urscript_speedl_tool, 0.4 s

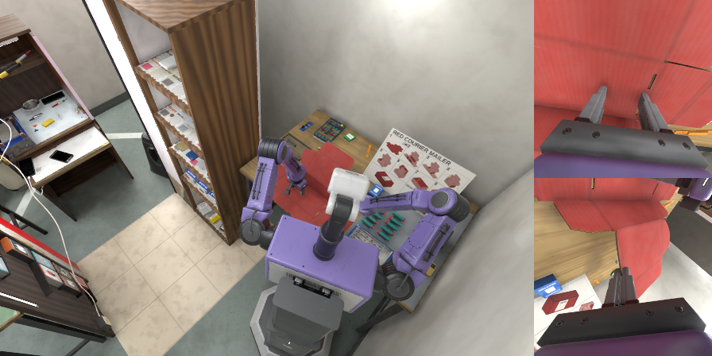R 381 1153 770, -16 53 83, -83 -53 18, 2. L 164 1285 839, 15 98 15, -71 0 70, 56. Base. Camera 1442, 0 82 58, 100 0 0

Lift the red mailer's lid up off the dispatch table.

speedl(in_tool([-0.038, -0.036, 0.029, -0.02, 0.18, 0.18]), a=5) # right
rq_move(185) # right
speedl(in_tool([0.000, 0.000, 0.000, 0.00, 0.00, 0.00]), a=5) # left
rq_move(102) # left
set_base([0.000, 0.000, 0.003])
